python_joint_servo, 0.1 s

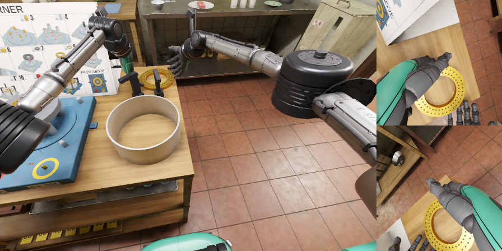R joints 91 14 -94 38 108 -36 88, 768 -21 77, 23 90 -37, 64 -42 -64, 18, tips 69 87 87, 30 116 117, 5 123 124, -18 122 115, -43 104 100. L joints 79 8 -51 45 51 -71 133, 749 42 78, 47 -73 -50, -9 -60 79, 20, tips 69 -88 86, 30 -116 117, 7 -130 121, -19 -123 115, -43 -99 102. Torso joints 222. Base. Head -10 42. Camera 143 -14 426, 62 -13 -78, -17 -99 3
right.servo_j([1.588, 0.237, -1.635, 0.661, 1.890, -0.628, 1.535])
right.gripper.move(0.018)
right.move_thumb(0.069, 0.087, 0.087)
right.move_index(0.030, 0.116, 0.117)
right.move_middle(0.005, 0.123, 0.124)
right.move_ring(-0.018, 0.122, 0.115)
right.move_little(-0.043, 0.104, 0.100)
left.servo_j([1.380, 0.145, -0.885, 0.787, 0.886, -1.235, 2.327])
left.gripper.move(0.020)
left.move_thumb(0.069, -0.088, 0.086)
left.move_index(0.030, -0.116, 0.117)
left.move_middle(0.007, -0.130, 0.121)
left.move_ring(-0.019, -0.123, 0.115)
left.move_little(-0.043, -0.099, 0.102)
torso.move(0.222)
base.move(0.000, 0.000, 0.000)
head.move(-0.171, 0.741)

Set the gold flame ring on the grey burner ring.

right.servo_j([1.530, 0.209, -1.490, 0.565, 2.017, -0.681, 1.389])
right.gripper.move(0.017)
right.move_ring(-0.020, 0.114, 0.119)
right.move_little(-0.042, 0.096, 0.104)
left.servo_j([1.305, 0.197, -0.807, 0.868, 0.957, -1.147, 2.304])
left.gripper.move(0.006)
left.move_thumb(0.068, -0.087, 0.087)
left.move_middle(0.005, -0.122, 0.125)
left.move_ring(-0.019, -0.115, 0.120)
